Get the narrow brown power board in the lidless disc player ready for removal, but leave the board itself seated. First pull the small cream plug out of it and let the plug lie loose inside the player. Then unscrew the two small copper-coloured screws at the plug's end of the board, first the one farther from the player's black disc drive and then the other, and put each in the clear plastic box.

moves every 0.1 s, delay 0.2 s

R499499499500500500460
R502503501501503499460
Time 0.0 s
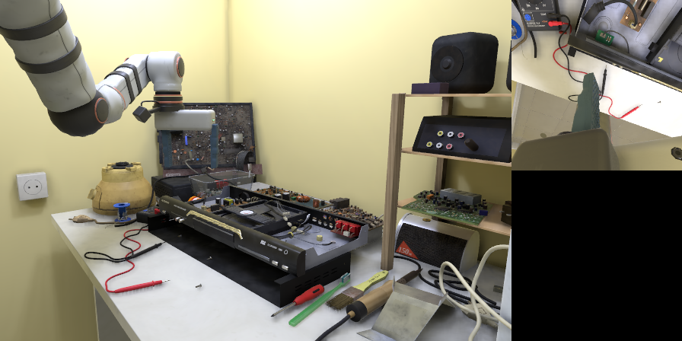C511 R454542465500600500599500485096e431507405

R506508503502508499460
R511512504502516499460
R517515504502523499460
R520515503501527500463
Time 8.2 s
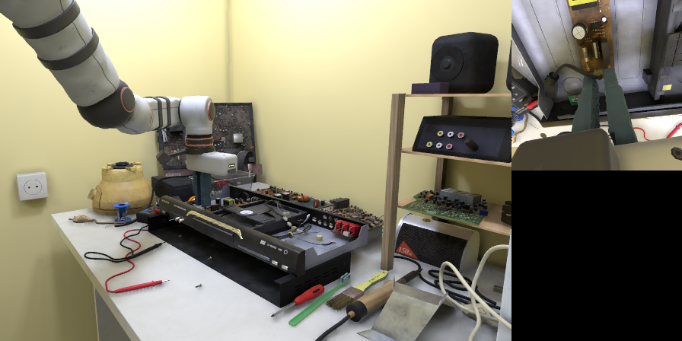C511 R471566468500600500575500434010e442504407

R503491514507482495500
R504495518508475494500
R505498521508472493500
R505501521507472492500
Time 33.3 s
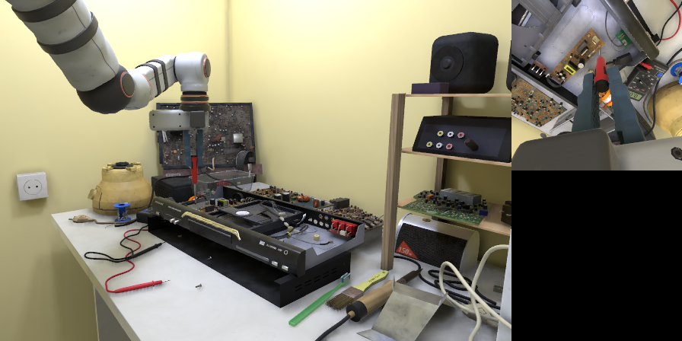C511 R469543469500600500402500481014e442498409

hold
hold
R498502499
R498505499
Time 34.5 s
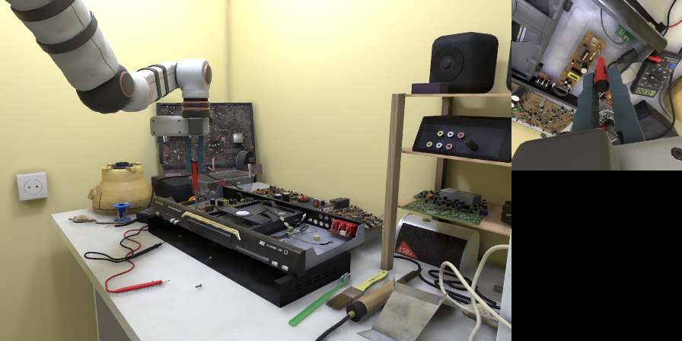C511 R469546470500600500400500491014e441498409

R497504502500451499500
R496504501500443499500
R496504501499442500500
R495504501499442500500
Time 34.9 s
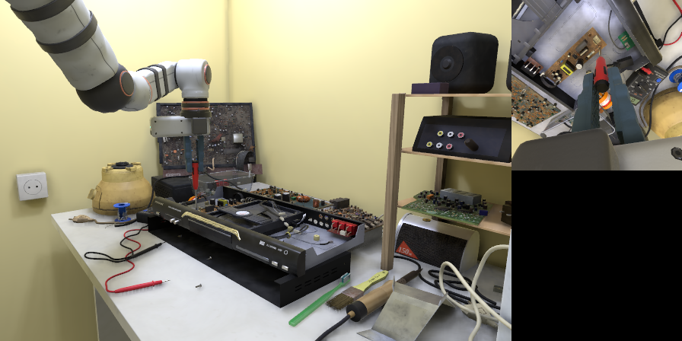C511 R468546470500600501415501447014e441498409

R495504500499442499500
R495504498499442499500
R495504498499442499500
R496504497500442499500
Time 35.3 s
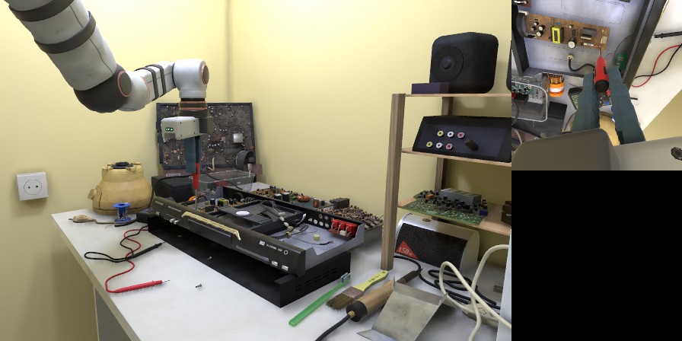C511 R467546470500600500487500401014e440498409

R497504496500442499500
R497504496500442499500
R498504496500442499500
R499504496500442500500
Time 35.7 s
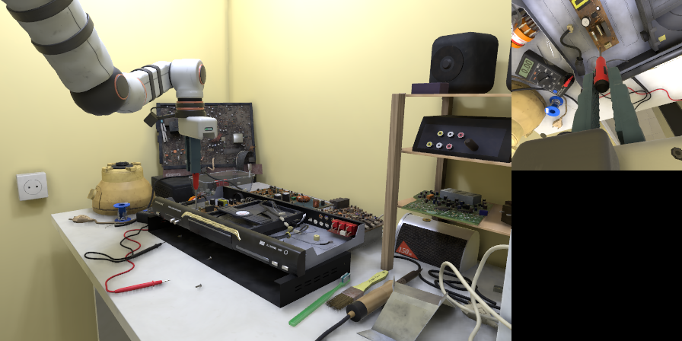C511 R465546469500600500568500426014e439500407

R500504496500442500500
R501504496500442500500
R501504496500442500500
R502504497500442500500
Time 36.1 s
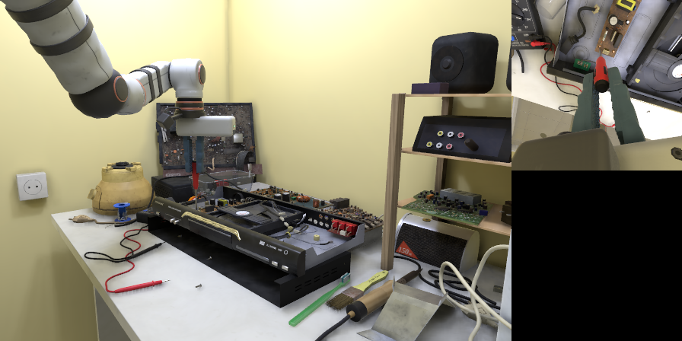C511 R466546467500600500600500506014e440500406

R502504498500442500500
R503504499500443500500
R503504499500442501500
R503504500500442501500
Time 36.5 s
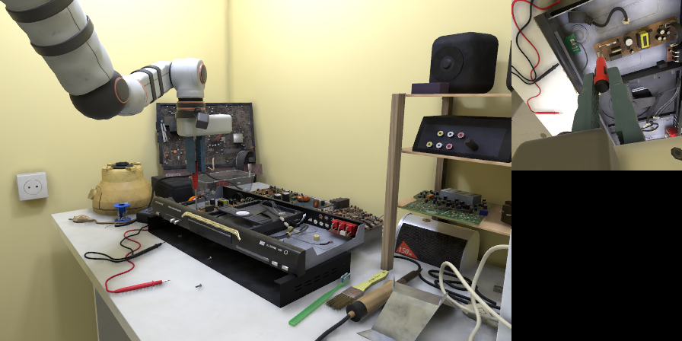C511 R467546466501600500560500580014e440501406

R503504501500443501500
R502504502499442501500
R501504503499442500500
R500504503499442500500
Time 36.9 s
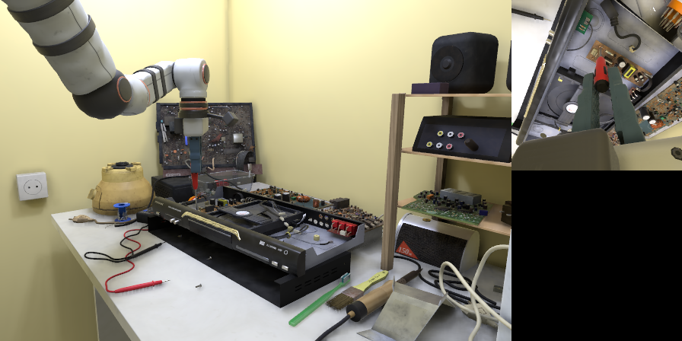C511 R469546467500600500477500597014e442500406

R500503503499446501500
R500501502499466501500
R499498500
R499495499
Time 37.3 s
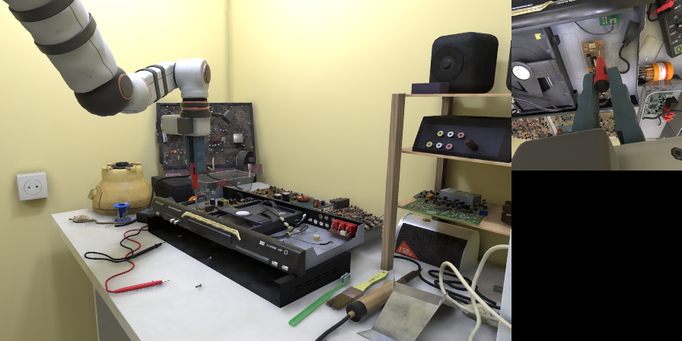C511 R469546468501600500414500551014e442499407

R499493499
R499494499
hold
hold
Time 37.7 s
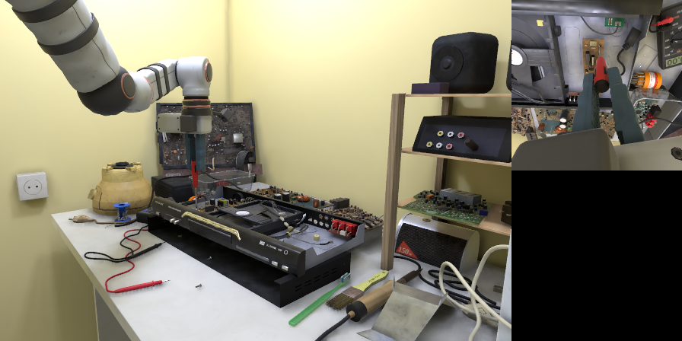C511 R469544468500600500412500547014e442499408

hold
R498500498500524500500
R498499496500548500500
R497499496501556500500
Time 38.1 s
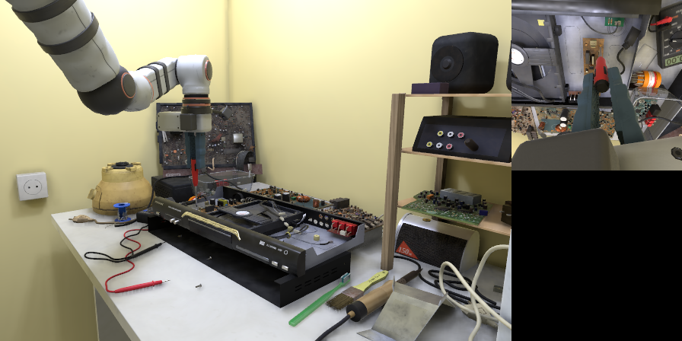C511 R469544468500600499420500559014e442499408

R496500496501557499500
R496500496500557499500
R495500497500557500500
R495499499501557500500
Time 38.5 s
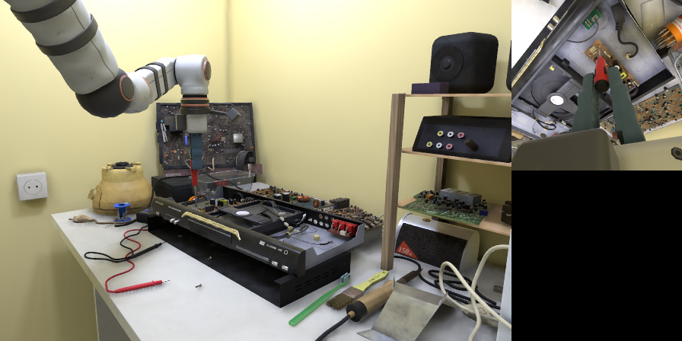C511 R468544467500600499493501600014e441500406

R495500499500557499500
R495500500500557499500
R495500501500557500500
R496500501500557500500
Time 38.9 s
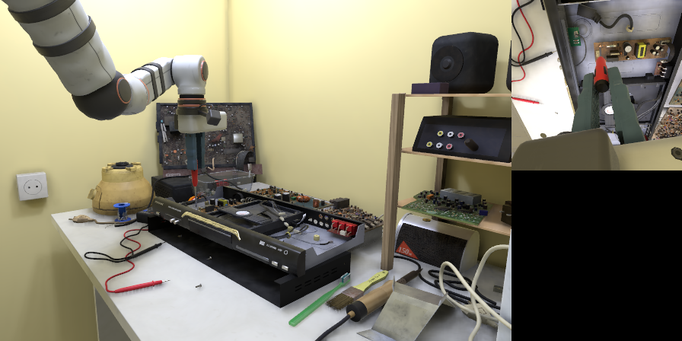C511 R467544467500600500573500569014e440501405

R497500502500557500500
R497499503500557500500
R497499503500558500500
R498500503500558500500
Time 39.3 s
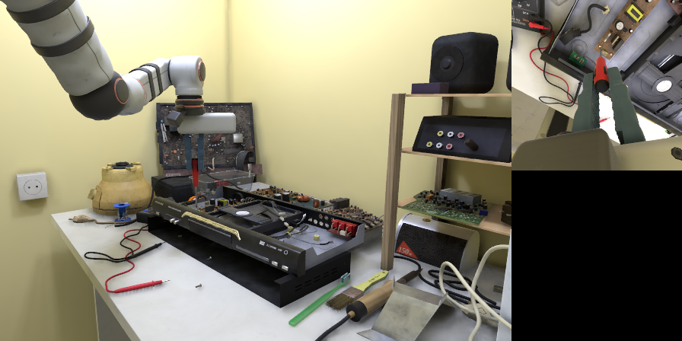C511 R466544468500600501599500488014e439501406

R499500503500557501500
R501499503500557501500
R502500503500557501500
R502500502500557500500
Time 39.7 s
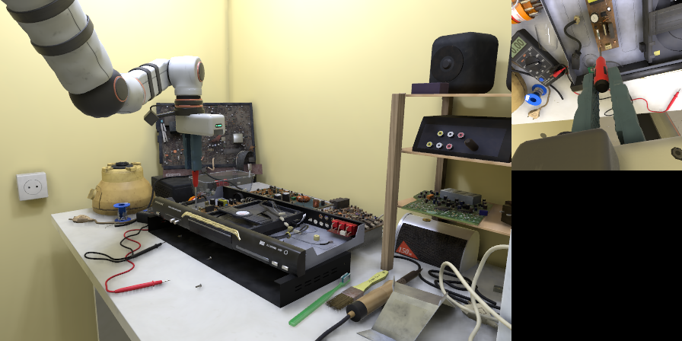C511 R466544469500600501554500416014e439500408

R502499501500557500500
R502499501500557501500
R503501500500557501500
R504501499501557500500
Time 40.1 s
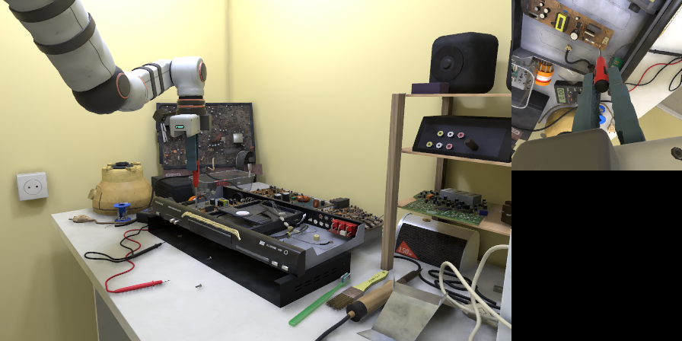C511 R467544471500600500470500405014e440498409

R503500498501557500500
R502501497501557500500
R502501496500553500500
R501502497500533500500
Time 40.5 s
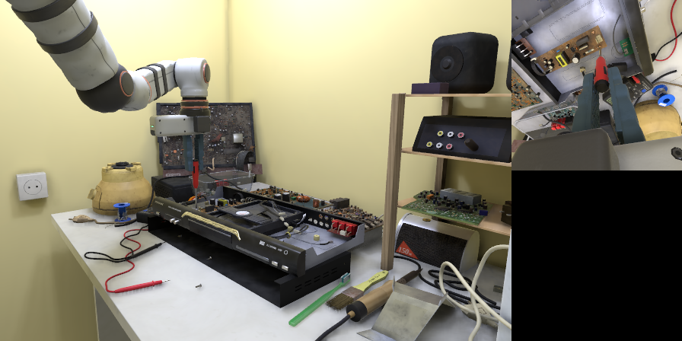C511 R469545470500600500407500462014e441498409

R500503499501507500500
R498503501501477500500
R496503502500454500500
R495503502500444500500
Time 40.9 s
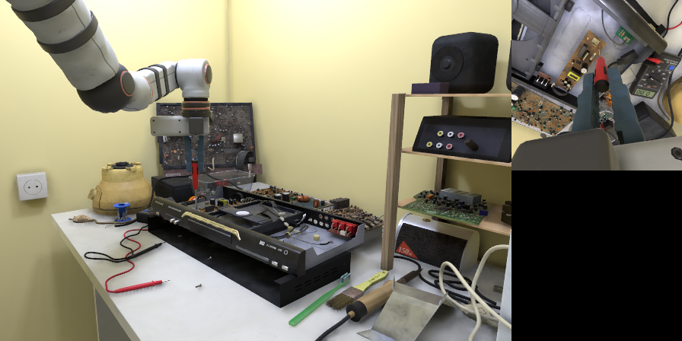C511 R469546470500600500403500476014e441498409

R495503502500441500500
R495503501499441500500
R494503500499442500500
R494503499500442500500
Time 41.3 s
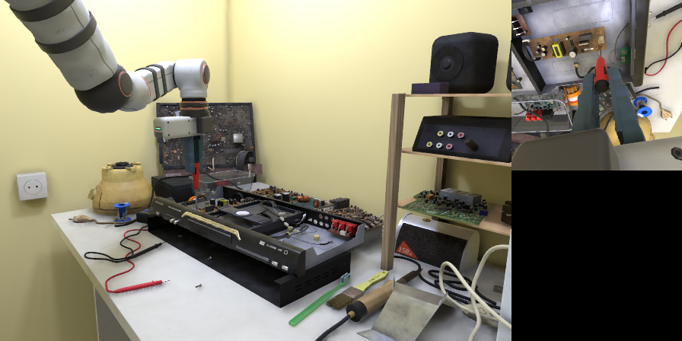C511 R468546470500600500455500411014e440498409

R494503498500441500500
R495503497500441500500
R495503497500442500500
R496503496500442499500
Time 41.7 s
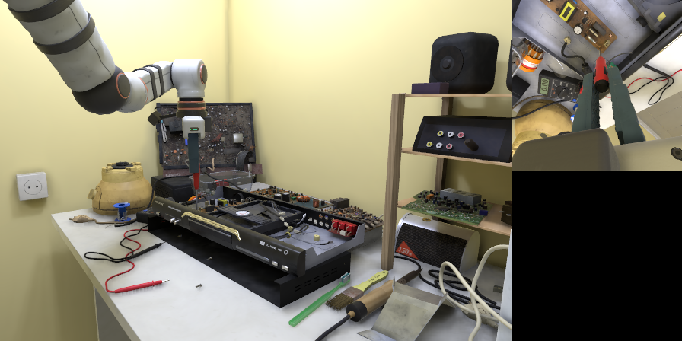C511 R466545470500600501540501408014e440499408

R497503496500442499500
R498503495499441500500
R499503495500441500500
R500503495500442500500
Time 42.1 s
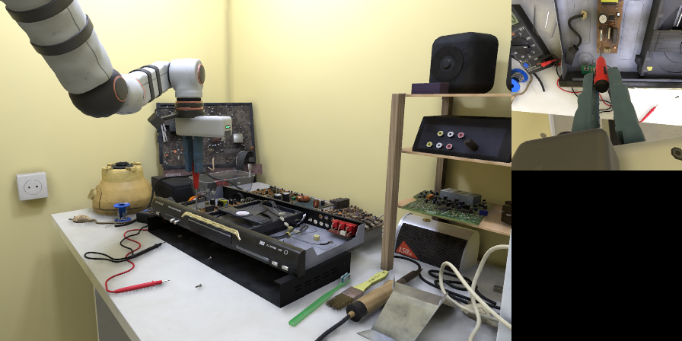C511 R466545468500600500596500472014e439500407

R501503496500442500500
R502503497500441500500
R502503497500442500500
R502503498500442500500
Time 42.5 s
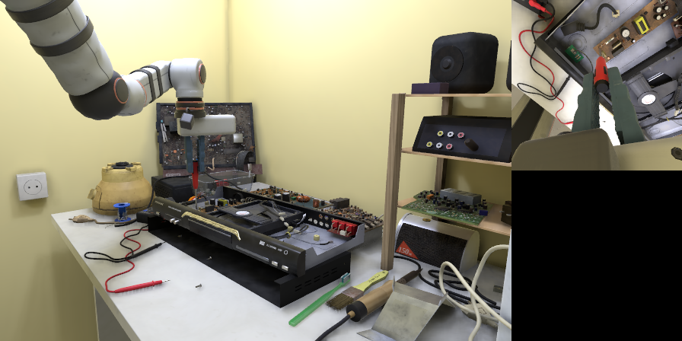C511 R466545467500600500583500556014e440501406

R503503499500441500500
R503503500499441500500
R503503501499442500500
R502503501500442500500
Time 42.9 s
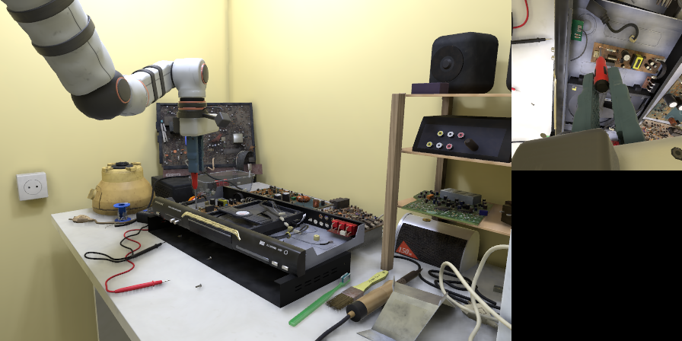C511 R468545467500600500509500600014e441500406

R502503502500442501500
R501503503499441501500
R501503503499445500500
R500501502500466500500
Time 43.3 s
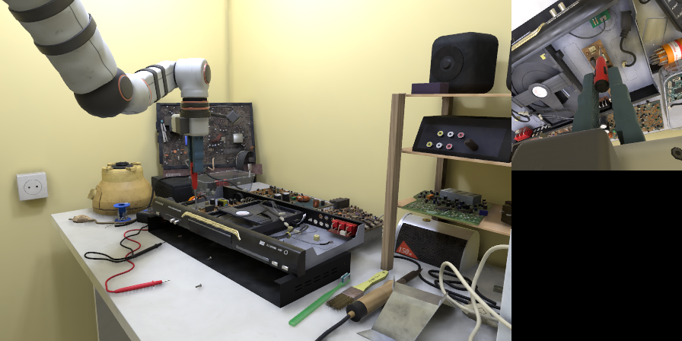C511 R469545468500600500429500571014e442499407

R499498501500488500500
R499495500
R499493499
R498495499500499500500
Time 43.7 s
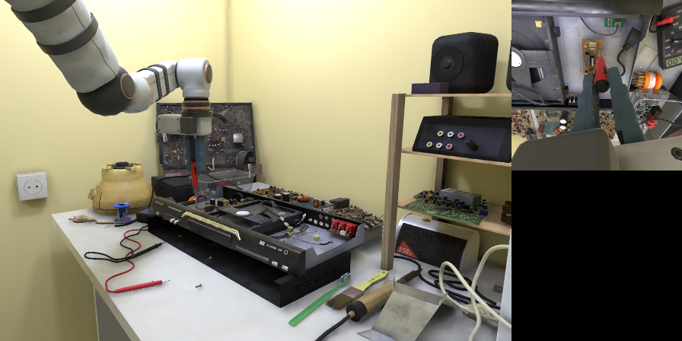C511 R470545468500600500412500547014e442499407

hold
hold
hold
R499499498500524500500
R498499496500549500500
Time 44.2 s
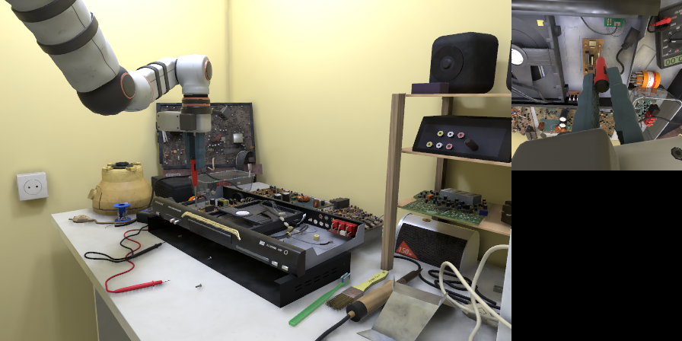C511 R469544468500600500411500547014e442499407

R497499495500557500500
R497499496500557499500
R496500496500557499500
R495500497501557499500
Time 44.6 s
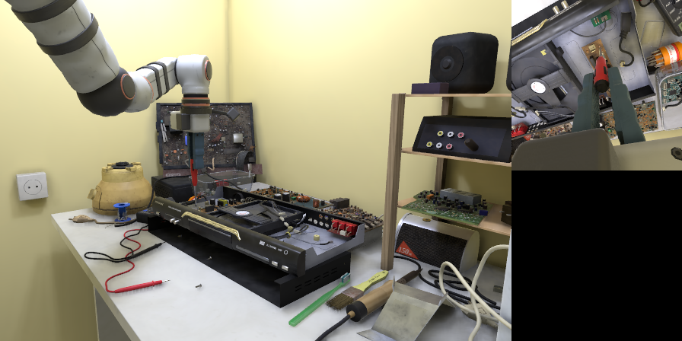C511 R469543467499600499462500593014e442500406

R495500498501557500500
R495500499500557500500
R495500500500557500500
R495499501500557500500
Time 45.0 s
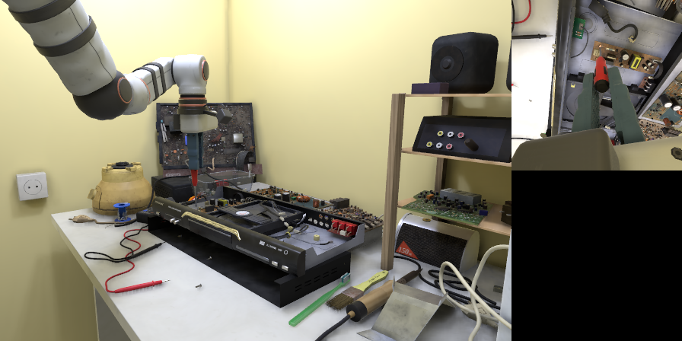C511 R467544466499600500547500588014e441501405

R496500502500557500500
R496500503499557500500
R497500503499557500500
R498499503500557500500
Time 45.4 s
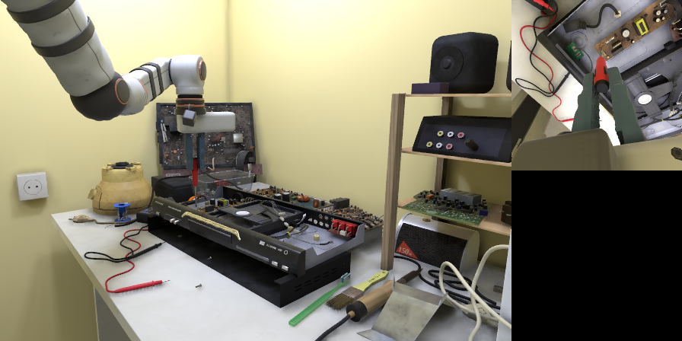C511 R466544467499600501598500521014e440501406

R498499503500557500500
R499500503500557500500
R500500503500557500500
R501500503500557501500
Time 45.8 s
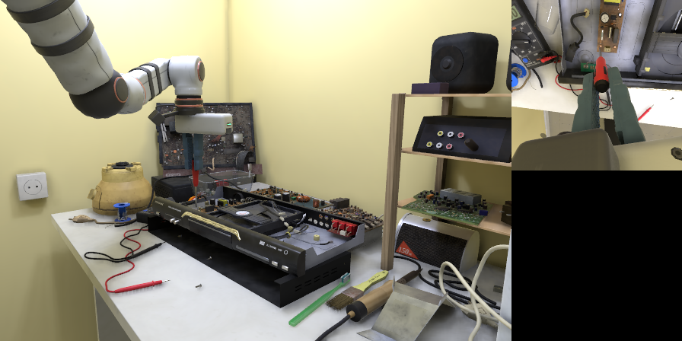C511 R465544469500600501578500438014e439500407

R502499502500557501500
R503499501500557500500
R503500500500557500500
R503501500500557501500
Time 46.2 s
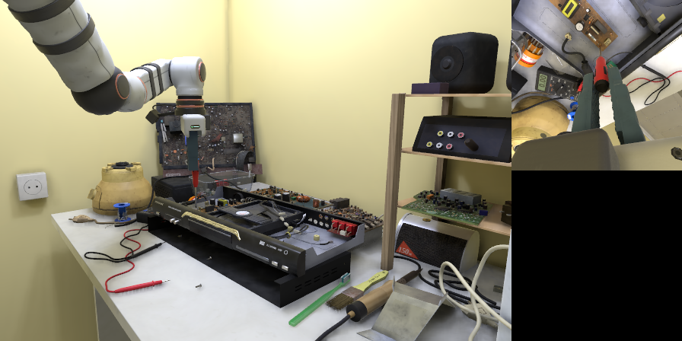C511 R466544470500600500502500400014e439498409

R503500499501557500500
R503500498501557500500
R502501497501557500500
R502501497501553500500
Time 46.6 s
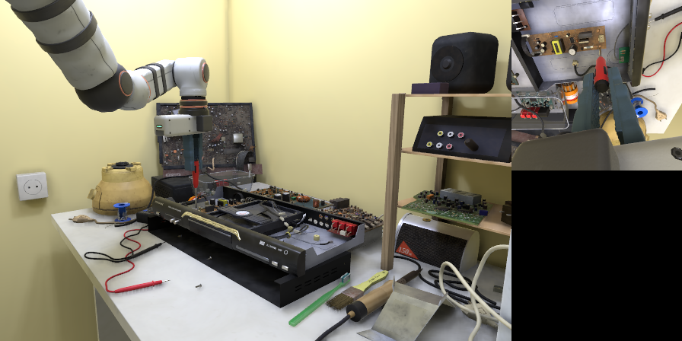C511 R468545470501600500425500434014e441498409

R501502497501533500500
R500503498500507500500
R498503500500477500500
R496503501500454500500
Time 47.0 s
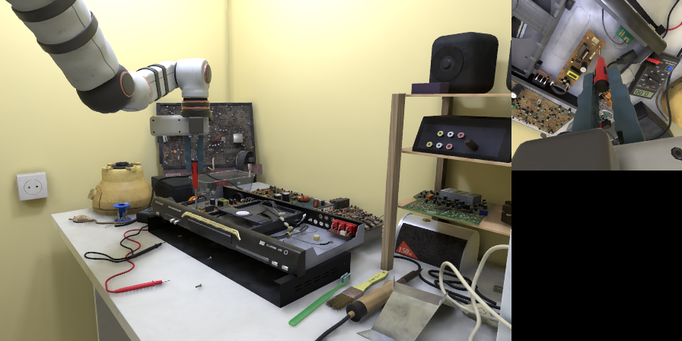C511 R469545470500600500401500490014e441498408

R496503502499444500500
R495503502499441500500
R495503501499441500500
R495503500500442499500
